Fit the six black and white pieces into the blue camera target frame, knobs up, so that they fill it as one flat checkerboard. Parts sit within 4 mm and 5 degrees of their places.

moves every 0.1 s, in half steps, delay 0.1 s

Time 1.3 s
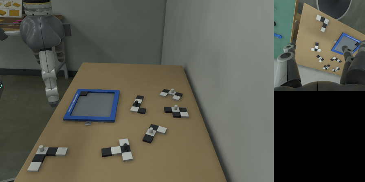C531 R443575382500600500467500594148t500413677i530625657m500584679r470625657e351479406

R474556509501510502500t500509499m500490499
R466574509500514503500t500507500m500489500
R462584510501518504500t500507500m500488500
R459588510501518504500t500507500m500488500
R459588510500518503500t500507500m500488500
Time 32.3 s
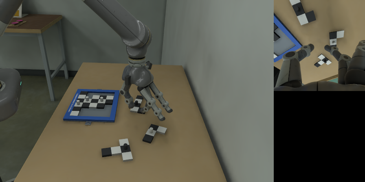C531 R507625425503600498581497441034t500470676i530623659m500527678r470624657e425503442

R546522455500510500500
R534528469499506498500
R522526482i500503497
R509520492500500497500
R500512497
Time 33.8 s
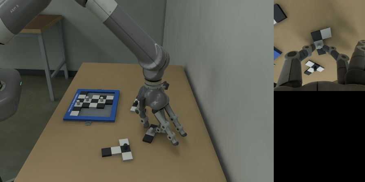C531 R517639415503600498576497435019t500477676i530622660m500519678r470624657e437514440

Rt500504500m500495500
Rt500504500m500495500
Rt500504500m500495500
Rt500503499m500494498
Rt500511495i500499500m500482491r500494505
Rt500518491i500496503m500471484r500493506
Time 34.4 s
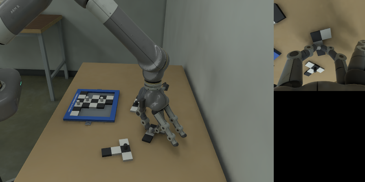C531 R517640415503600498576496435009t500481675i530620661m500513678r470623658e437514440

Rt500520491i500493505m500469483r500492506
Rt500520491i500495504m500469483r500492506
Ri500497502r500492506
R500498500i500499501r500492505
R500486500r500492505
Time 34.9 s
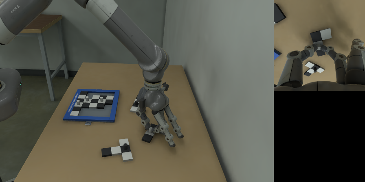C531 R517640415503600498576496435007t500482675i530610669m500513677r470610668e437514440

R496470501i500497502r500492505
R484452505500492500500i500498501r500492505
R470440511500482500500r500492504
R457444517500462500500i500498501r500493503
R447456523498442501500i500496502r500495502
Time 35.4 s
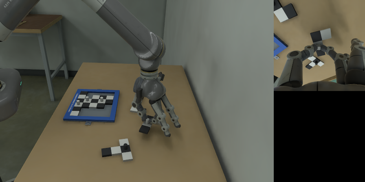C531 R511627418504600498586496449007t500482675i530607671m500513677r470598675e427504438

R439470527498434501500
R434480530500432500500i500496502r500498501
R432488530501432502500i500496502e446462482
R430494528501432502500i500496502
R432498530500432500500i500496502
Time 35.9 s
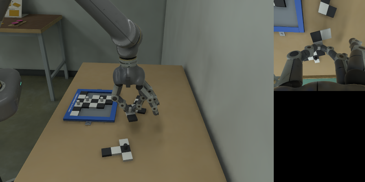C531 R492622426505600501599495512007t500482675i530600674m500513677r470595676e411492432

R433498529500432500500
R433498529500432503500i500497501
R433500529500432503500
R432504530501432502500i500497501
R432506530501432502500
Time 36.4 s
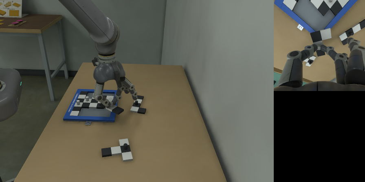C531 R473622434503600504570495572007t500482675i530596676m500513677r470595676e399485426

R433510529500434500500
R435518528500440500500
R441528525501458502500
R451534522501480502500
R469536515501492502500
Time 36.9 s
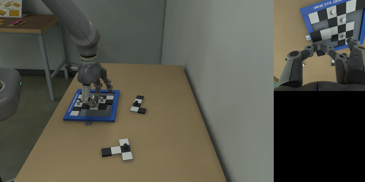C531 R456628441501600505530494595007t500482675i530595676m500513677r470595676e393483425

R481536508
R491528505
R498518501
R497508500
R499502498
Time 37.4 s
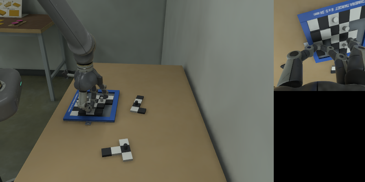C531 R453635442501600506529494596007t500482675i530595676m500513677r470595676e398484426

hold
hold
R500502500
R500504500501500502500
R500504500
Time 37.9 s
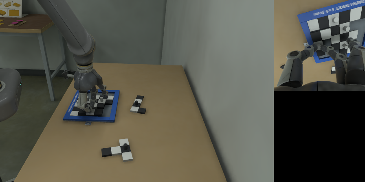C531 R453635442500600506529494596007t500482675i530595676m500513677r470595676e398485426

R500504500
R500506500
R500508500
R500510500
R497508500
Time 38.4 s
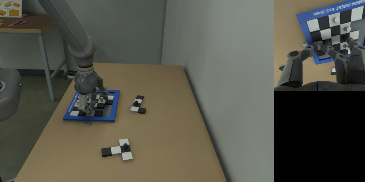C531 R453638442500600506529494595007t500482675i530595676m500513677r470595676e400486427

R497508500
R499506498
R500504500500502500500
hold
hold
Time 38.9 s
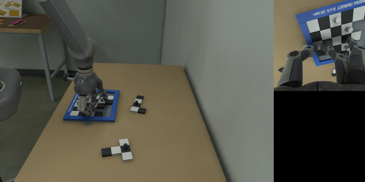C531 R453639442500600506530494595008t500482675i530595676m500513678r470595676e401486427

Rt500515494m500476488
R500500500t500505498m500491497
Rt500499500m500501500
Rt500498500m500502500
R500500500t500497500m500503500
R500498500t500496500m500503500
R502486499t500489500i500514492m500512500r500514493
R503472495t500491501i500517491r500520489
R512456483500502500500t500495501i500517490m500508500r500522486
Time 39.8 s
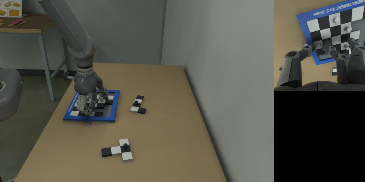C531 R453635441500600506530494595029t500472675i530606670m500524678r470607670e398485426

R525446467500506500500i500515490r500515489
R541452449500514500500t500499500i500513490r500510492
R554464433498524501500r500506495
R561480427498528501500i500505496
R563490423497528500500
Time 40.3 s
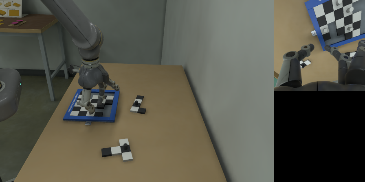C531 R465624427501600506545494589034t500470676i530624658m500527678r470623658e396484421

R560496422497528500500r500501499
R560500422497530500500
R562502421497530500500i500501499e551522499
R562506424497528500500
R557512430497526500500
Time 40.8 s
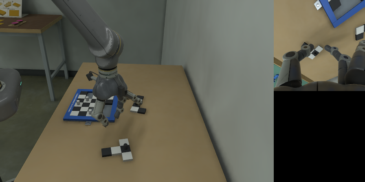C531 R483624405502600504568496573034t500470676i530623658m500527678r470624657e410489420

R549518437499522498500i500502498
R538522448499516498500
R526526463499508498500
R516526482499504498500
R508522494
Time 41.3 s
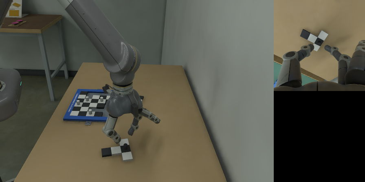C531 R493631393502600503577497563034t500470676i530623659m500527678r470624657e422496417

hold
R499502498
hold
hold
R498510501t500504500i500502498m500496500
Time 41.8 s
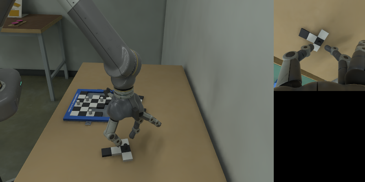C531 R493632392503600502577496563034t500470676i530623659m500527678r470624657e423497417

R498520501t500505500m500495500
R500528500m500495500
R501528502t500505500m500495500
R498522501t500505500m500495500
R500514500t500505500m500495500
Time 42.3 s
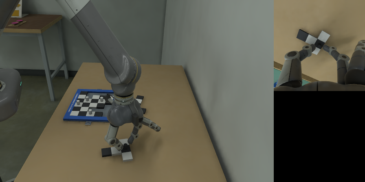C531 R493639393502600502577497563020t500477676i530622660m500520678r470624657e426499417

R500506500t500505500m500495500
R500502500t500505500m500495500
Rt500505500m500495500
Rt500499500m500499500
Rt500507497i500501499m500488495r500497502
Rt500515493i500497502m500476488r500493506
Rt500521490i500494505m500468483r500492506
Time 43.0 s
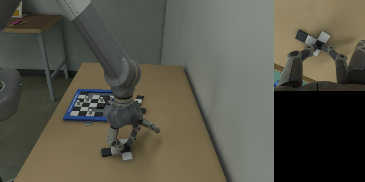C531 R493640393503600502577496563009t500482676i530621660m500514678r470622659e427500417

Ri500493506m500470484r500492506
Rt500520491i500495504m500470484r500492506
Ri500495503r500492505
R500498500i500496503r500492505
R500486500r500492505
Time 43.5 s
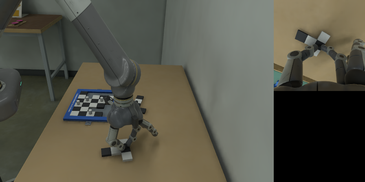C531 R493640393503600502577496563007t500483675i530609670m500514677r470610668e427500417

R498472504i500501499r500492505
R494454515r500492505
R489440527500502500500r500491504
R481440549500506500500
R474450570500510500500
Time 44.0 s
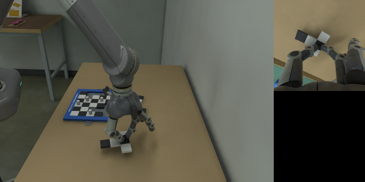C531 R491628397503600502578496562007t500483675i530604673m500514677r470597675e417493420

R470466584501512502500
R465480590501512502500
R465492590501512502500
R465498590501510502500
R467502592501512502500
